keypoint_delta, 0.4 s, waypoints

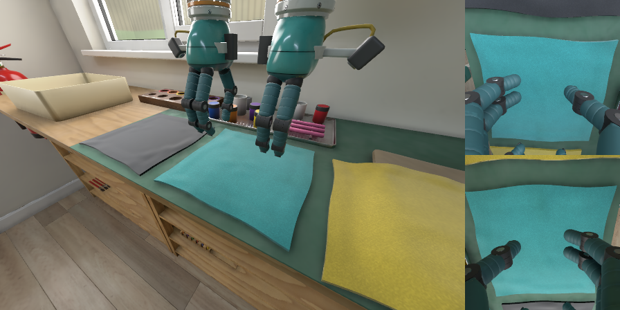R 76 121 229, 0 100 0, -49 0 -87, 51, tips 0 -35 146, 12 33 147, -12 33 147. L -32 118 289, 0 100 0, 51 0 86, 51, tips 0 35 145, 12 -34 147, -12 -34 147. Base. Head 25 35. Camera 210, 0 57 82, 100 0 0

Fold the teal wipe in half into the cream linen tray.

R506568498503500504498500496t500500500i500500500m500500500 L506567499498501496503501503t500500500i500500500m500500500 E499500
